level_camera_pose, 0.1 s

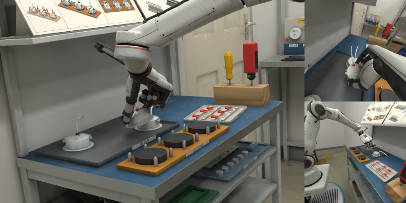R -74 299 1209, -31 91 29, 58 -6 81, 44, tips 20 20 176, 21 106 167, 9 64 88, -15 60 80, -31 59 73. Base. Camera 372, -2 22 98, 100 9 0
R482575552469591529558494581044t500500500i500500500m500500500r500500500l500500500 B500500500

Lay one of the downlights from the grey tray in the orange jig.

R489573552467593518546499589028t502520497i502486497r500500499l501500500
